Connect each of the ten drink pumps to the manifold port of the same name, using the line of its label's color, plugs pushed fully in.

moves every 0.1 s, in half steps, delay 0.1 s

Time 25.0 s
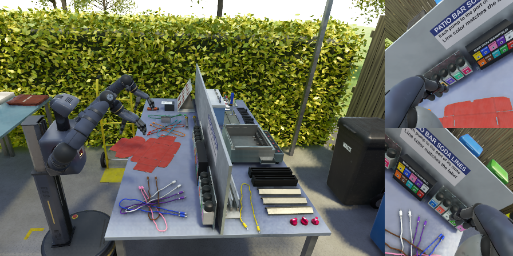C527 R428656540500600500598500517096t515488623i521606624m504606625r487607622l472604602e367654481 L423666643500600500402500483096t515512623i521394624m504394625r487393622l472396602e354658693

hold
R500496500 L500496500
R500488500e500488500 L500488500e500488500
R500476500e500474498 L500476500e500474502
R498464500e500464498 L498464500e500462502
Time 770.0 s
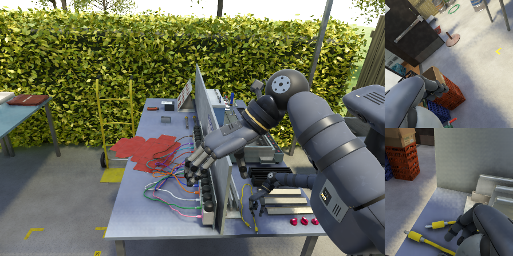C527 R600760505503583445400501496010t515529624i515564625m506544574r490540566l478539560e670685485 L518583357500600500600500507096t515512623i521394624m504394625r487393622l472396602e582574300

R498504465490496500500
R498502479
R499500494
hold
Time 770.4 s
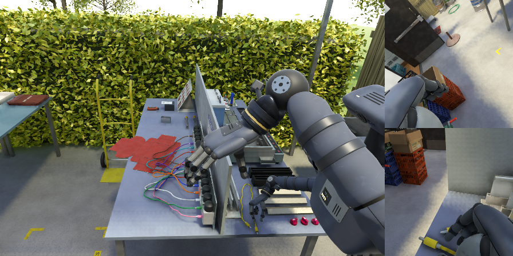C527 R599760497504579439400501493010t515529624i515564625m506544574r490540566l478539560e670686483 L518583357500600500600500507096t515512623i521394624m504394625r487393622l472396602e582574300

hold
R495508485500508500500
R489516468500514498500e512498480
R490522462499514496500e514494488
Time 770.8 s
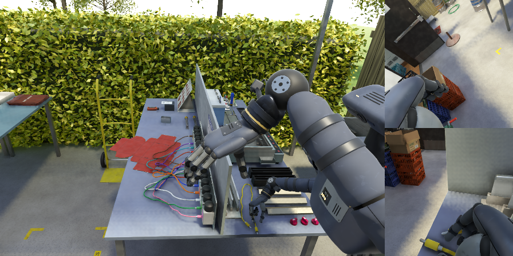C527 R598762494502579438400501497010t515529624i515564625m506544574r490540566l478539560e670686481 L518583358500600500600500507096t515512623i521394624m504394625r487393622l472396602e582574300

R493524468498512498500e511494496
R495526483500508500500e502500500
R499524496e495502507
R500514500
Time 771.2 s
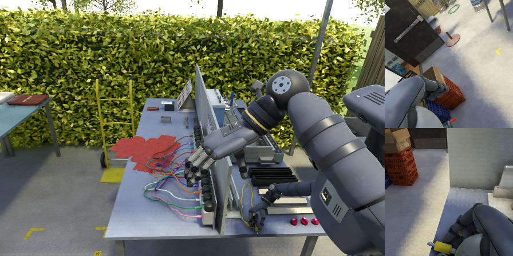C527 R597766489499579438400502504010t515529624i515564625m506544574r490540566l478539560e672685480 L518583357500600500600500507096t515512623i521394624m504394625r487393622l472396602e582574300

hold
hold
R500506500t500505500i500497500
Rt500506500i500496500
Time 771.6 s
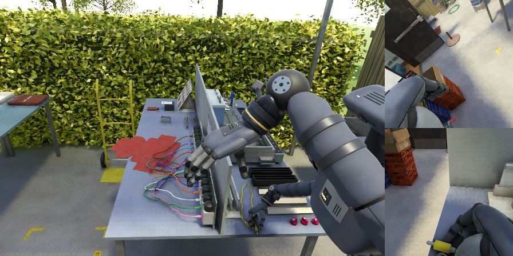C527 R597768489499579438400502505010t515529624i515564625m506544574r490540566l478539560e672685481 L518583357500600500600500507096t515512623i521394624m504394625r487393622l472396602e582574300

R502506500
Rt499505500i500496500
Rt499505500i500495500
Rt499501500i500495500
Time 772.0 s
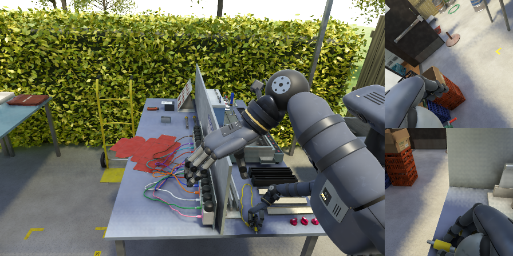C527 R596768489498579438400501505003t516534625i516561626m506543574r490540566l478539560e671685481 L518583357500600500600500507096t515512623i521394624m504394625r487393622l472396602e582574300

Ri500499499
Rt500500499i500500499
Rt500499500i500502500
Rt500497500i500503500
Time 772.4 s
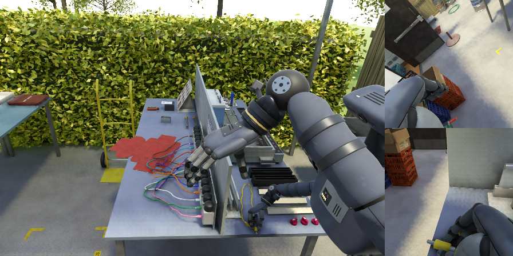C527 R596768489498579438400501505003t516534625i516561626m506543574r490540566l478539560e671685481 L518583357500600500600500507096t515512623i521394624m504394625r487393622l472396602e582574300

Rt500496500i499504500
Rt500495500i499505500
Rt499495500i499505500
Ri499506501
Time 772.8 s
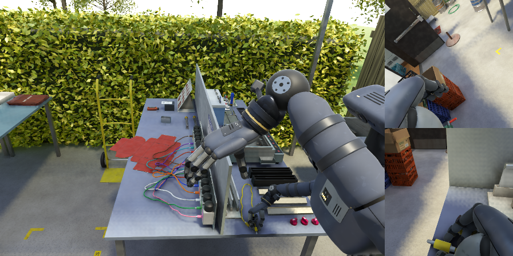C527 R597768489498579438400502505007t517531625i516563625m506543574r490540566l478539560e671685481 L518583357500600500600500507096t515512623i521394624m504394625r487393622l472396602e582574300

Rt499497500i499506501
Ri499507501
Rt499497501
Ri498508502
Rt498499500i498503501
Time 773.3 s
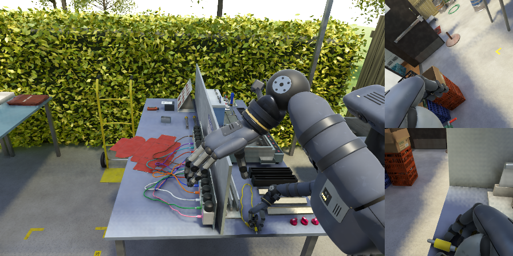C527 R597768489499579438400502505010t517529624i516564625m506543574r490540566l478539560e671685481 L519583357500600500600500507096t515512623i521394624m504394625r487393622l472396602e582574300

Rt498504499i499499500m500500499
R500506502t499509498i500494499m500500497r500500497l501500497
R492506513t499507498i500496499
R481504527t499503499i500498499m500500497r500500497
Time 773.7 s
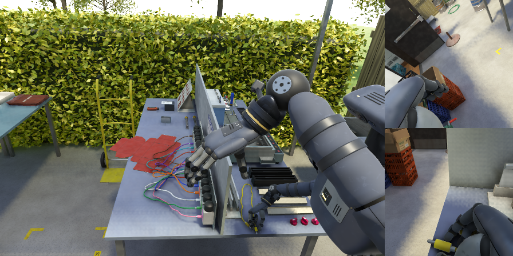C527 R597768489498579438400502505007t516531624i516563625m506544573r490540565l479539559e671685481 L518583357500600500600500507096t515512623i521394624m504394625r487393622l472396602e582574300

R475502536t498499501i499504501m500500497r500500497l500501498
R471502540t498498501m500500499r500501499l500501499
R471502538m500500501r500500501l500500501
R473502538t498497500m500500502r500500502
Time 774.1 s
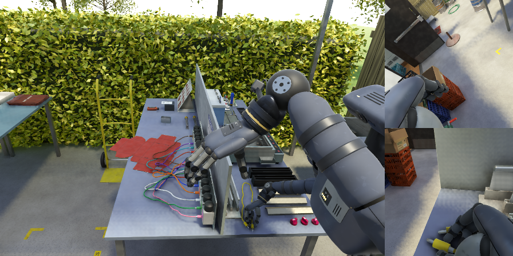C527 R592768494499578438400502505005t517533624i516561624m506544570r490540562l479539556e666687486 L518583357500600500600500507096t515512623i521394624m504394625r487393622l472396602e582574300

R473502538m500500502r500500502l500500502
R471500538t498501500m500500502
R471500538r500500501l500500501
R471500538
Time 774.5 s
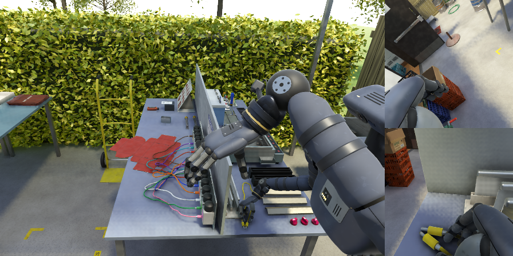C527 R586768503499579438400502505008t516530625i516562625m506543572r490541564l479540558e659688491 L518583357500600500600500507096t515512623i521394624m504394625r487393622l472396602e582574300

R462500544
R452498557
R439498571
R426496585
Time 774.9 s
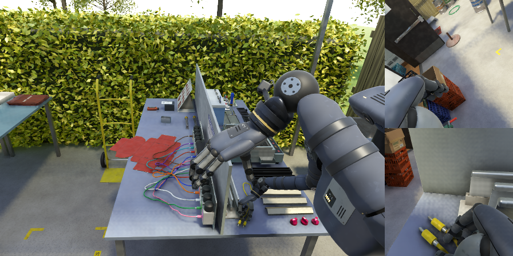C527 R585768505499579439400501504006t518531625i517561625m506543573r491539562l478539558e655689493 L521582354499600501600501507096t515512623i521394624m504394625r487393622l472396602e582574301

R489512514496500497500
hold
Rt497502500
Rt496501500
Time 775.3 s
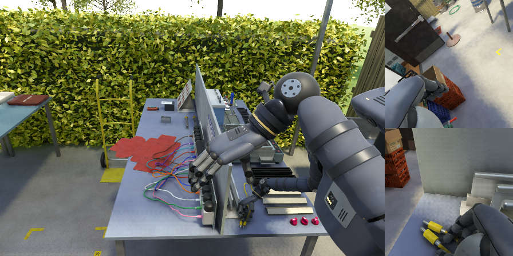C527 R585768504497580440400500506005t519532625i517560624m506543573r491539563l479539558e656689492 L519583354500600501600500507096t515512623i521394624m504394625r487393622l472396602e581574302

Ri498504501
R488508512 L493502491
R488508510
R490508508
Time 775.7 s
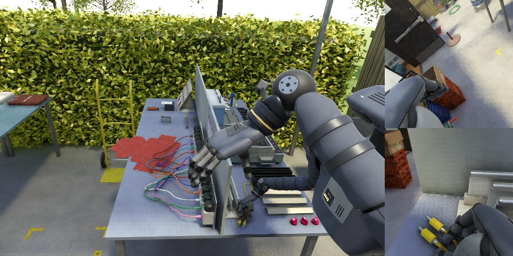C527 R585768505496579439400500506003t520533625i517560624m506543573r491540563l479539558e656689492 L520582356499600500600501507096t515512623i521394624m504394625r487393622l472396602e582575300

R490506508
R492504509
R493504507
R495502505
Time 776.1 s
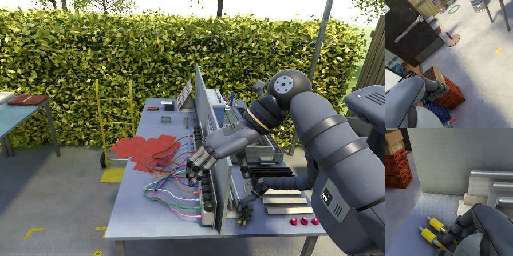C527 R585768505497579438400500505003t519534624i517560624m506544573r491540564l479539558e657689491 L519583357500600500600500507096t515512623i521394624m504394625r487393622l472396602e582574301

hold
R495502505500500498500
R497500504500506498500t497498500r499500501
R498500502501514496500t497497500m500500501r499500502l500500501
